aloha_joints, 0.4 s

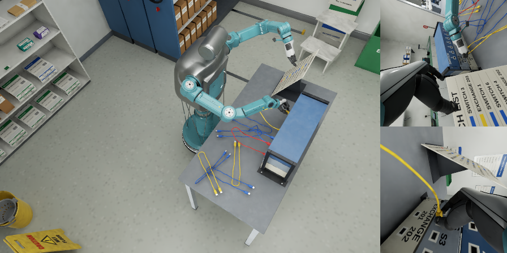R joints 78 3 -79 63 56 -36 -42, 645 105 935, 69 2 -72, -3 100 0, 2, tips 18 35 124, 16 59 125, 7 45 62. L joints 92 66 -51 107 84 -76 -33, 538 326 1182, 50 27 -82, -48 88 0, 46, tips 15 -5 124, 15 -88 126, 6 -44 74. Torso joints 294. Base. Camera 801 -1076 2526, -36 39 -85, 82 57 -9
[1.600, 1.150, -0.883, 1.870, 1.467, -1.327, -0.573, 0.48, 0.015, -0.005, 0.124, 0.015, -0.088, 0.126, 0.006, -0.044, 0.074, 1.368, 0.044, -1.374, 1.094, 0.969, -0.633, -0.739, 0.03, 0.018, 0.035, 0.124, 0.016, 0.059, 0.125, 0.007, 0.045, 0.062, 0.294, 0.000, 0.000, 0.000]

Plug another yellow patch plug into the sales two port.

[1.600, 1.147, -0.884, 1.866, 1.465, -1.327, -0.574, 0.48, 0.015, -0.005, 0.124, 0.015, -0.088, 0.126, 0.006, -0.044, 0.074, 1.369, 0.039, -1.371, 1.076, 0.986, -0.628, -0.758, 0.00, 0.017, 0.058, 0.114, 0.021, 0.032, 0.113, 0.006, 0.045, 0.062, 0.294, 0.000, 0.000, 0.000]
